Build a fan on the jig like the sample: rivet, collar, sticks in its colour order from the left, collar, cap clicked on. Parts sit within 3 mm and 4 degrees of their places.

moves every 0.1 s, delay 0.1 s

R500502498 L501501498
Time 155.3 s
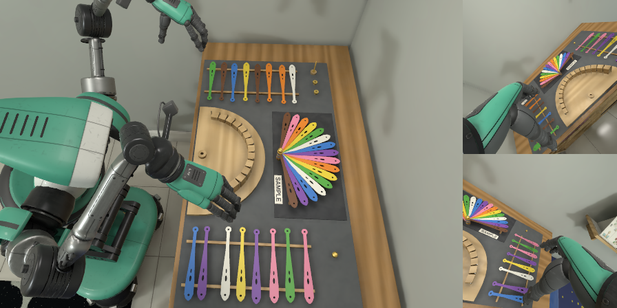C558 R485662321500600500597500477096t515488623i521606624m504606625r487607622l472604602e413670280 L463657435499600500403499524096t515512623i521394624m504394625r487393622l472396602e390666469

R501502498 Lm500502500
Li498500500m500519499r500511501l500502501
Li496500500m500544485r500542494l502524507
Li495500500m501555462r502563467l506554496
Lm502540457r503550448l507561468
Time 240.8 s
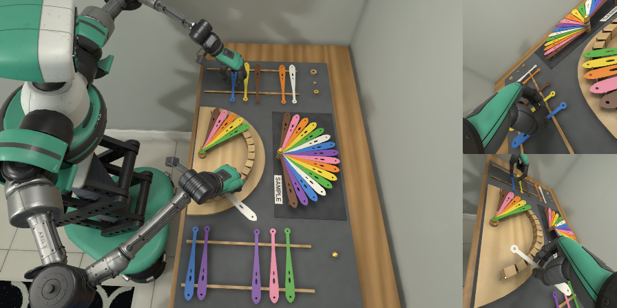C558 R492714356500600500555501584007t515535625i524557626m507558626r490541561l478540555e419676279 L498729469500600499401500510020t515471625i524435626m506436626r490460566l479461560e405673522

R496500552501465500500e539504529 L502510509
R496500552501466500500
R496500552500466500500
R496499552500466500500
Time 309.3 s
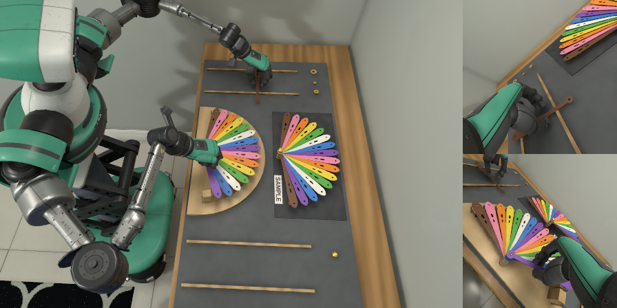C558 R480721378500600502597500525007t514534625i524554626m507557625r490541561l479540555e431677288 L522732470500600500400500507020t515471625i523436625m507435626r490459566l478461559e423675514

hold
hold
R500500499 L500501500
R500501499501500500500 L500502501
R500503500 L500506501
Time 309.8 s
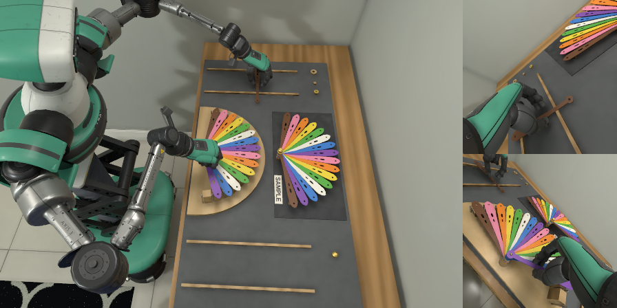C558 R480721378500600502597500525007t514534625i524554626m507557625r490541561l479540555e431677288 L522732470500600500400500507020t515471625i523436625m507435626r490459566l478461559e423675514

R500504500t502506498i500498499 L500509501
Rt501502500i500499500m500499500 L500512500
Rt500499500i500501500m500501500 L500512500
Rt500499500m500501500 L500509500
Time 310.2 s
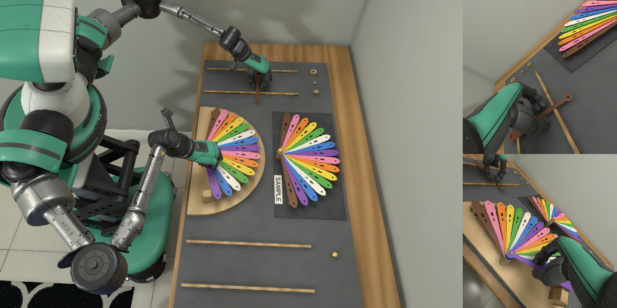C558 R480722378500600503597500525009t514533626i524555626m507558626r490541560l478540555e431678288 L522737471500600500400500507020t515471625i523436625m507435626r490459566l478461560e423676514

Rt500498500i499502500m500502500 L500505500t500496499i500502500m500504499
Rt500498500i500503500m500503500 Lt500494499i500504500m500506499
Rt500495500i500507500m500506500r500500501l500500501 Lt500494500i500504500
Rt500496499i500508499m500506500r500500502l500500502 L500502500i500504500m500505500
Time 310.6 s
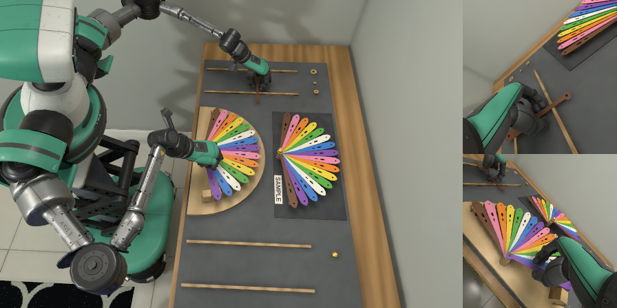C558 R480722378500600503597500525015t514530626i524559626m507562625r490541561l479540555e431678288 L521738471500600500400500507015t515470625i523439625m507441625r490459566l478461560e423677514

Rt501498499m500503500 Lt500494499i500504500m500504500
Rt501501499r500500502l500500502 Lt500492499i500504500m500504500
Ri500501500r500500502 Lt500492499i500505500m500505500
Rr500500502 Lt500497499i500505500m499500500
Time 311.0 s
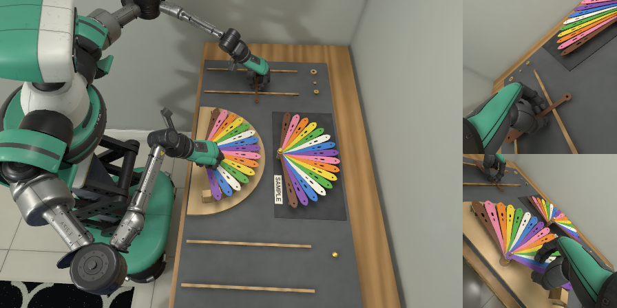C558 R480722377500600503597500525021t515529624i524565625m507565625r490541563l478540558e431678288 L521737470500600500400500507009t515469626i523444625m507445625r490459566l478461560e423677514

Rr500500502l500499501 Li500505500m500499500
Lt501491498i500501499m500502499
R501497500r500499501 Lt501489498m500504499r500500498l501499498
R503489499r500499501l501499501 Lr500500497
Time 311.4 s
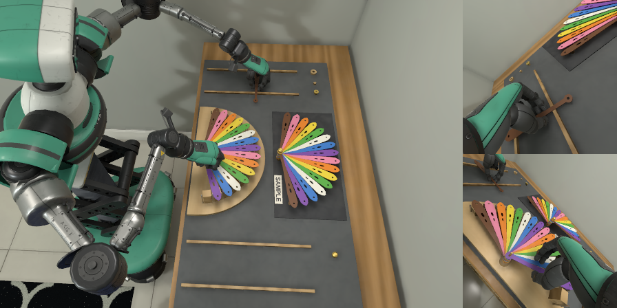C558 R480721377500600503597500525021t515529624i524565625m507565625r490541565l478539559e431678288 L521737470500600500400500507008t515469625i524446625m507445625r490459565l479461559e423677514

R508480496501501501500 Ll501500497
R520476489502503501500e498488498 Li499502500m500502499r499500497l500500498
R533476482503504501500e497488497 L501502500l500500498
R546484476503505501500e498494498 L501499500
